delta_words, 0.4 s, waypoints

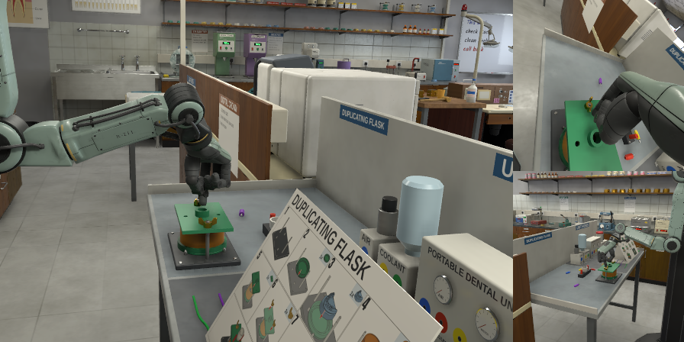R -109 359 1101, 0 100 0, 39 0 92, 0, tips 27 53 97, 23 58 149, 8 53 90, -13 48 80. Base. Camera 465, 1 25 97, 100 -3 0

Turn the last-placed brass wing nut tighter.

R left 11 up 2 near 2 cw 6 tipright 1t500500500i500500500m500500500r500500499 B500500500
